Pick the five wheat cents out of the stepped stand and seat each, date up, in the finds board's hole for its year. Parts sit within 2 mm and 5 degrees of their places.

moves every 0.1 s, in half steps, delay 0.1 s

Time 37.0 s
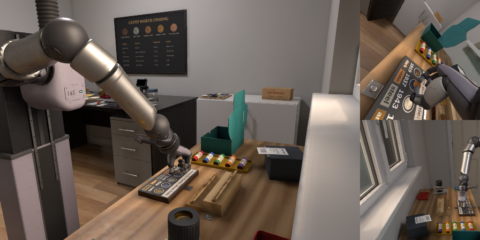C513 R495590428500600500568500573007t515526590i515552592m505538554r491535549e437492383

R497508503
R497504503
R496502506
R496500506
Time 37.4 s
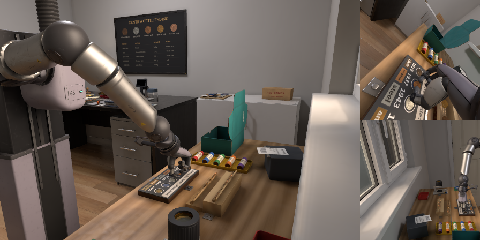C513 R494591429501600499566500575007t515526590i515552592m505538554r491535549e438493383

hold
hold
hold
Rt500502499i500498499
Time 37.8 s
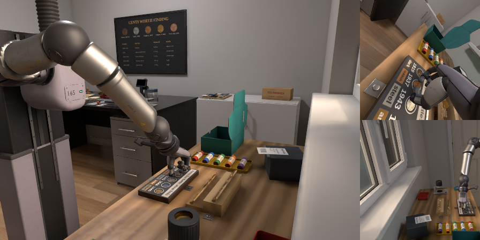C513 R494591429501600499566500575007t515526590i515552592m505538554r491535549e438493383

Rt500500501i500499500
Rt500498500i500502500
Rt500498500i500503500
Rm500500502r500500501
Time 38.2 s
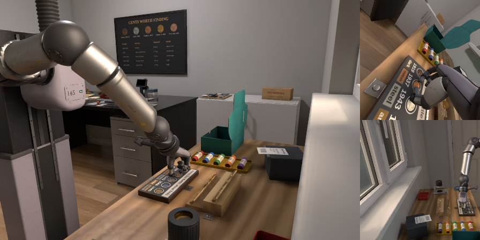C513 R494591429501600499566500575009t514524590i515554592m505538554r491535549e438493383

Rm500499504r500499504
R498496501m500500505r500499505
R498492501m500500505
R499488503496498495500m500500504r500500503
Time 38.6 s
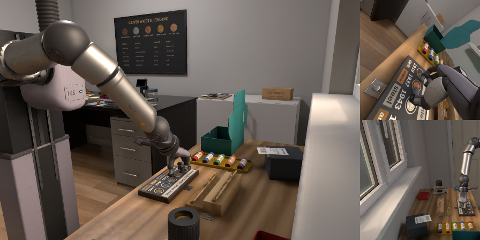C513 R494591429501600499566500575010t514524590i515555592m505537559r492534553e438493383

R501484502492496490500
R504476501487494481500
R511468496482492472500
R523464488476490466500
